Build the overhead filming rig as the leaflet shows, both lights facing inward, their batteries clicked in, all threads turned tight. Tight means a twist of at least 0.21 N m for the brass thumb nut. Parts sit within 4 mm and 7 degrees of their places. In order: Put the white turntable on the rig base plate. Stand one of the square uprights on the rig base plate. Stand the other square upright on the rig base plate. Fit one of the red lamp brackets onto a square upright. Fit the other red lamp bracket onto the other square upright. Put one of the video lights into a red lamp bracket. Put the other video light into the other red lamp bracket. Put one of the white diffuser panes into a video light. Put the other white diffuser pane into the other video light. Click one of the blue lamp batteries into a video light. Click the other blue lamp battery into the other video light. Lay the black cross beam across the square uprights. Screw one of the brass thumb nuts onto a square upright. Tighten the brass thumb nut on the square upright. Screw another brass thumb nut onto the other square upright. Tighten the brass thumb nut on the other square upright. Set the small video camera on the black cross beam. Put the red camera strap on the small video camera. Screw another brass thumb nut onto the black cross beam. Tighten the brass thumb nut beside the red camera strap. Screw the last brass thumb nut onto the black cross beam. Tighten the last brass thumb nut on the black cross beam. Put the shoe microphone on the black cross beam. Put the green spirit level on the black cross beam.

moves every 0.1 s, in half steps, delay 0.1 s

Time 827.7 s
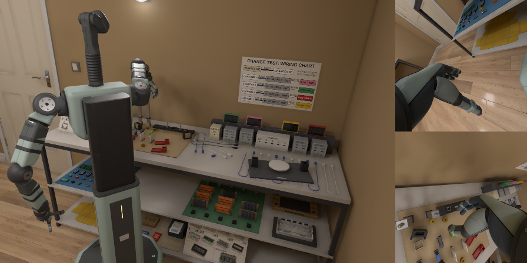C524 R416644737471595492592530525036t513515604i520564605m505564605r491534555e411578664 L304772544500600500554500416081t513510603i518411604m503410605r489410602e319660498

R446494522511434482500
R447496520514434485500
R449502519517436487500
R451508517517436489500
R453516516516440491500
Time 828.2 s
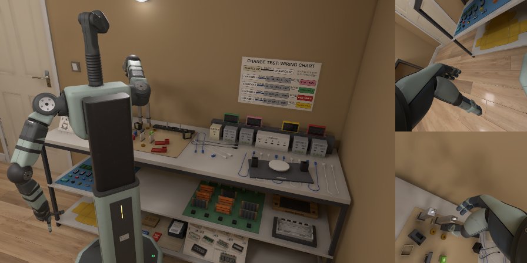C524 R403644743493599491563511577036t513515604i520564605m505564605r491534555e406572661 L304772544500600500554500416081t513510603i518411604m503410605r489410602e319660498

R463522515513454494500
R472528512510472497500
R483528507504486499500
R492524502
R498512499
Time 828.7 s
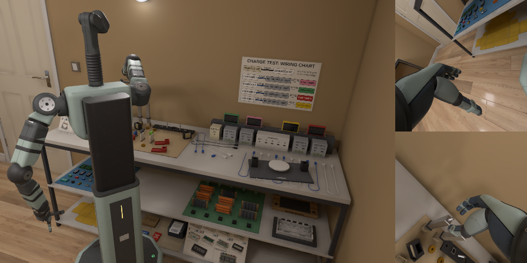C524 R394650747501600500532500595036t513515604i520564605m505564605r491534555e406573661 L304772544500600500554500416081t513510603i518411604m503410605r489410602e319660498

R501504498
hold
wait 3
R504498499
hold
R504498499
